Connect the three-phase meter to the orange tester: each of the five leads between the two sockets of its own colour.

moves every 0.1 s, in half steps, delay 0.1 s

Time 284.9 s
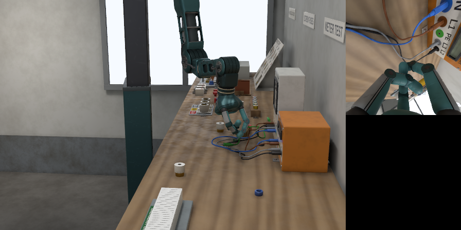C514 R555609624522583449534444425014t500529605i503502645m511493632e523555700

R484502517500536496500t500500501
R486502518501536496500
R487504521501536496500t500500501
R489502522501536496500
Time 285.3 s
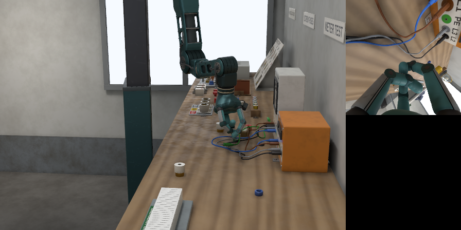C514 R552610628510583445511444418014t500530606i503502645m511493632e521556705

R491502522503536497500t500499500
R494502521503536497500
R496502522505536498500
R497502525505536498500t500500501
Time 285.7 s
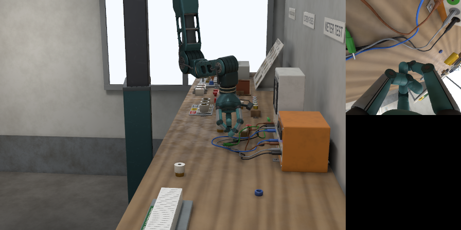C514 R549610632497584445486445417014t500529605i503502645m511493632e520557708

R499502525504536500500
R499502523506536500500t500500502
R502502522506536500500
R504502523506536500500t500500501
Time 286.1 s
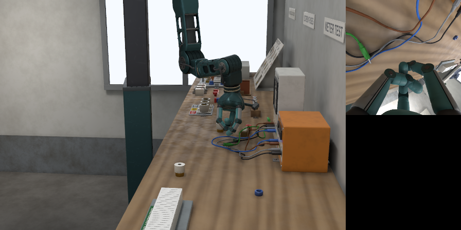C514 R549611638482586452464449422014t500529606i503502645m511493632e520557709

R508502523504536501500
R508502523504538501500
R508502523502538501500t500499500
R508502523502536501500
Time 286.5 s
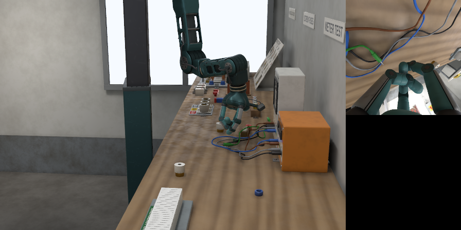C514 R550612643469587462444451434014t500530605i503502645m511493632e522557709

R508502523502536501500
R509502521500536500500t500500501
R511502522499536502500
R511502522499538502500t500500501
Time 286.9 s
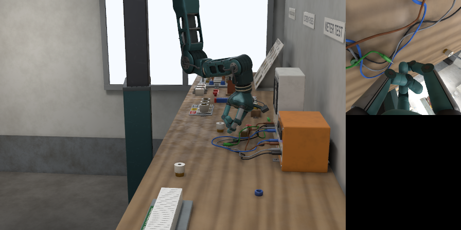C514 R552612648459587472428451451014t500529605i503502645m511493632e523557709

R512502520500538500500t500500501
R510502519500536500500t500500501
R509502516500530500500
R507500514500522500500
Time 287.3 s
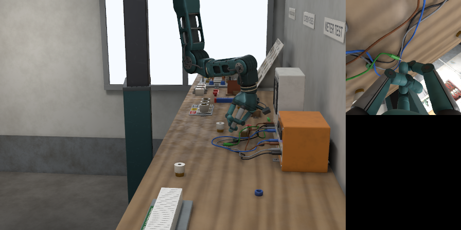C514 R554612653452586484418450473014t500530606i503502645m511493632e524557708

R504500510500514500500t500499500
R502500505500508500500
R499500502500504500500
R500500500t500500501
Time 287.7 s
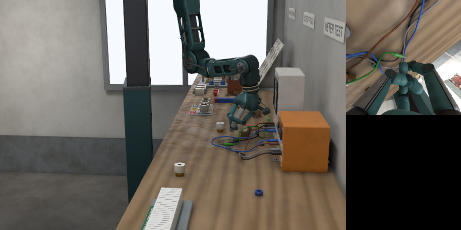C514 R555613655451586489416450481014t500529604i503502645m511493632e525557708

hold
Rt500500502
hold
Rt500500501
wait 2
Rt500499500i507504507m492505510
Ri516509508m482510515
Rm482511515
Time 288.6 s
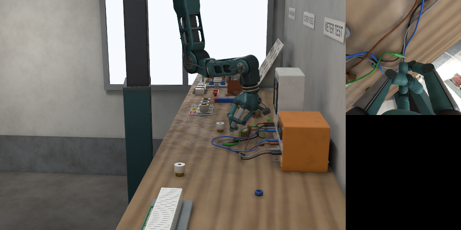C514 R555613655451586489416450481015t500530605i504502646m511494633e525557708

Rm481511512
Rt500501500m483510507
Rt500501501m488507505
hold
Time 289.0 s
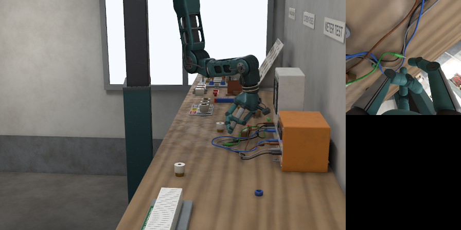C514 R555613655451586489416450481026t500529606i518511653m489507650e525557708

hold
hold
R499514502499500504500
R499528502499502508500
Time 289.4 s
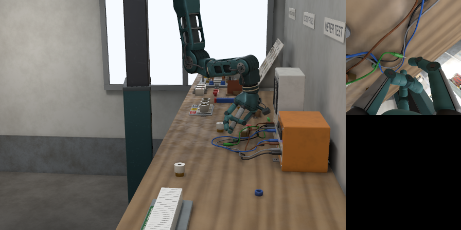C514 R555613655451586489416450481032t500530606i519511653m482510653e525557708

R500536504498502510500
R503540503498502510500
R501540503497502507500
R500536500
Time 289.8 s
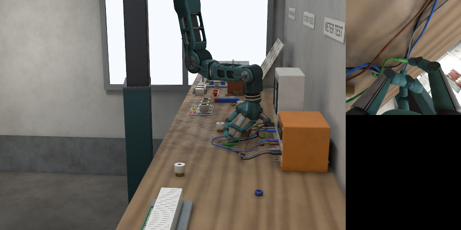C514 R555621656444582489420443483032t500530606i519511653m482510653e527556707

R500526500
R500516500
R500508500
hold
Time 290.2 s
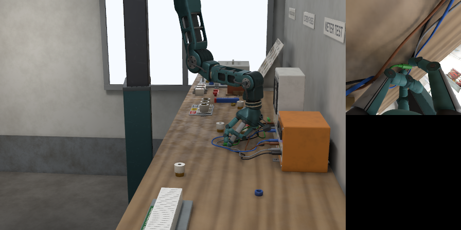C514 R554626656444582488420442484032t500530606i519511653m482510653e528556706

hold
hold
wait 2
Ri492495500m509495500
Ri480488488m520488488
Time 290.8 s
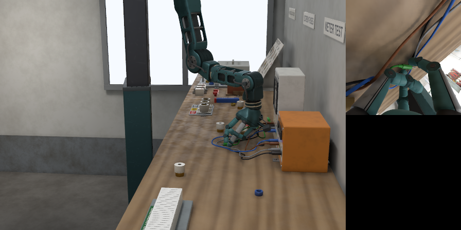C514 R554626656444582488420443484031t500530606i519511653m482510653e528556706

Ri480488488m520488488
Ri480489486m520489486
Ri481489486m519489486
hold
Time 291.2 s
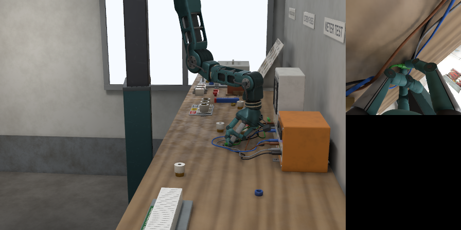C514 R554626656444582488420443484020t500530607i511507650m490506650e528556706

hold
Rt500500499
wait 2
R499486502501498498500
R500472504502494494500
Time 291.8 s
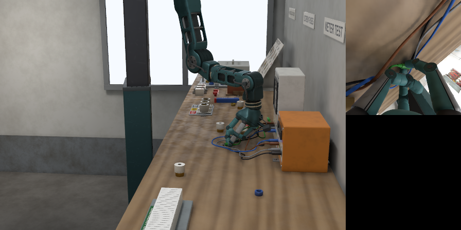C514 R554626656444582488420443484019t500530605i511506650m490506649e528556706

R503460508503484493500
R506456513502472494500
R507466516501464496500
R507478516501464496500
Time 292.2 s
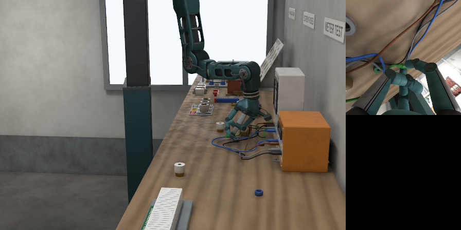C514 R555617658450585481421447470019t500530606i511506650m490506649e525557710

R506486513503464497500
R504488510503462499500
R504488510503462499500
R507488509501464498500
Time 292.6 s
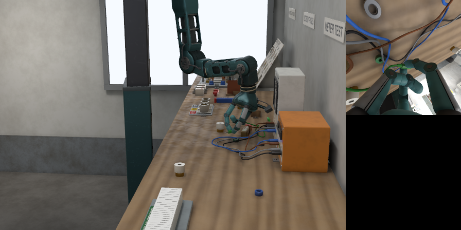C514 R557614660459586469432449448019t500530605i511506650m490506649e521558714

R505490509501464498500
R505492509502464501500
R506494507501464503500
R506494507500464500500
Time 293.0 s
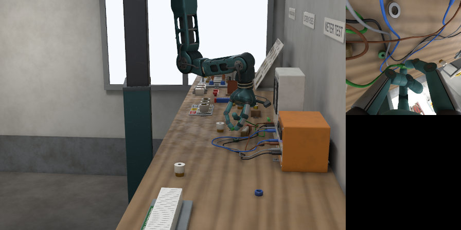C514 R559612662470587460448450431019t500530605i511506650m490506649e519558717

R506494507500462500500
R506492507500462500500
R505494504500464500500
R505496504500464500500
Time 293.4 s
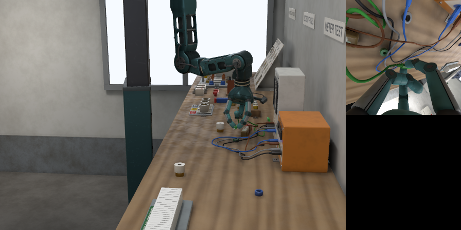C514 R560611663483587453470450419019t500530606i511506650m490506649e516558719

R506496502502464501500
R506496500502464501500
R506496500500462500500
R506498500500462500500
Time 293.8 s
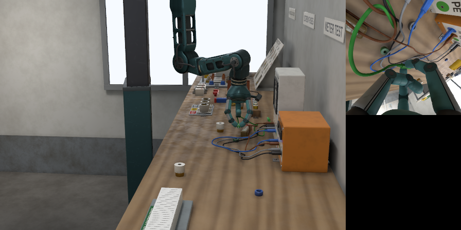C514 R562610663496587451494450413019t500530605i511506650m490506649e515558720

R505500498499464502500
R506500496499464502500
R506500496500462500500
R506500496500462500500
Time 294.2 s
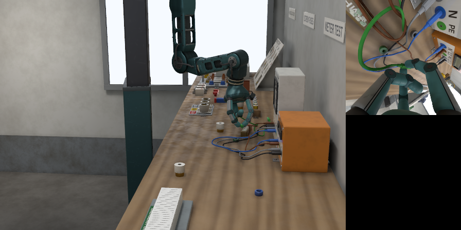C514 R564610663510587451519450415019t500530606i511506650m490506649e514558721

R509500495500464500500
R509498495500464500500
R509498495500462500500
R509500493500462500500
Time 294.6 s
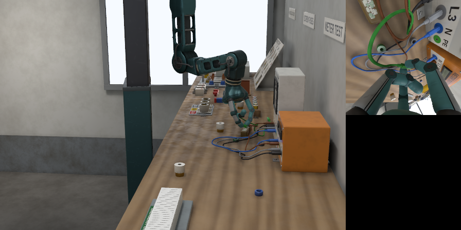C514 R566610662523587456542450424019t500530605i511506650m490506649e514558721

R509500493502464501500
R509500493502464501500
R511500494499462502500
R514500493499462502500
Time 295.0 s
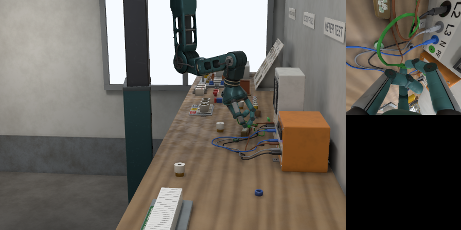C514 R568610661534587465562451438019t500530605i511506650m490506649e516558719

R514500493500464500500
R514502491500464500500
R515504489500462500500
R515506489502462501500
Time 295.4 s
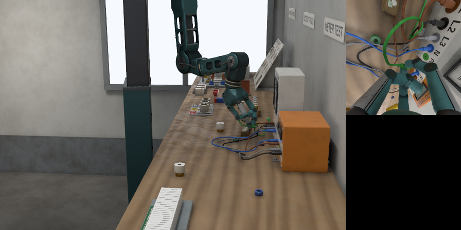C514 R572610659542587476577451458019t500530606i511506650m490506649e518558716

R520508488502464501500
R524510488500464500500
R530514488499470502500
R533520492501478503500
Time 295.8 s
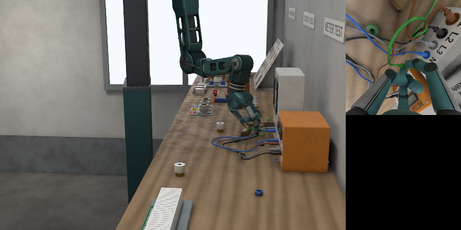C514 R576612657547588489585452480019t500530605i511506650m490506649e522557711

R528518494500488500500
R519512497500496500500
R509504499
hold
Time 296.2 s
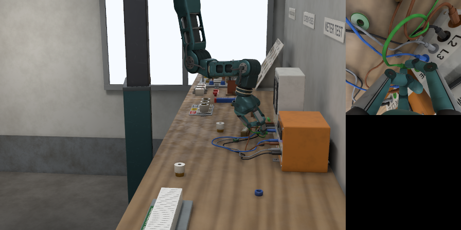C514 R582616656547588493587453487019t500530606i511506650m490506649e526556707

hold
hold
hold
R504502500500498500500
R509502499
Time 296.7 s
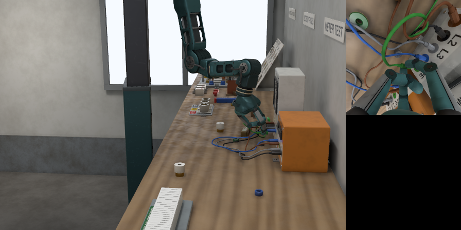C514 R582616656547588493587453487019t500530605i511506650m490506649e526556707

R509502499
R509500499
R509500499
R507500499
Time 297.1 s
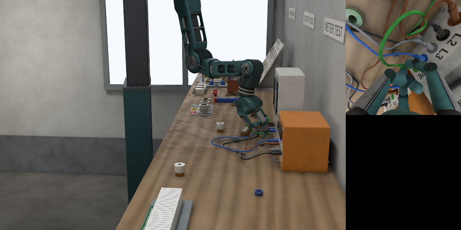C514 R584616655547588493587453488019t500530605i511506650m490506649e528556706

R507500499
R507498499
R504498500
hold
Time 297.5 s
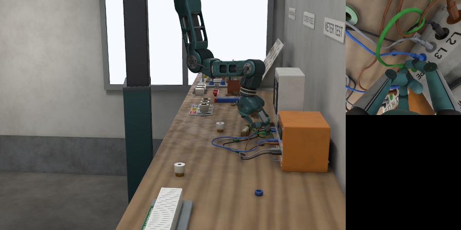C514 R585616655547588494587453488019t500530605i511506650m490506649e529556705

hold
R504500500
R509500499
R512500498
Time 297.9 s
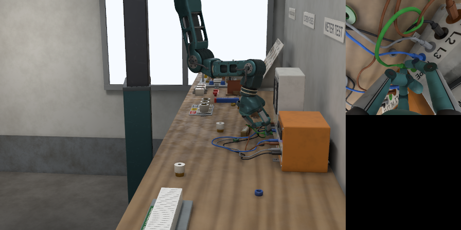C514 R586616655547588494587453488019t500530605i511506650m490506649e529555705

R512500496
R510500497
R507500499
hold
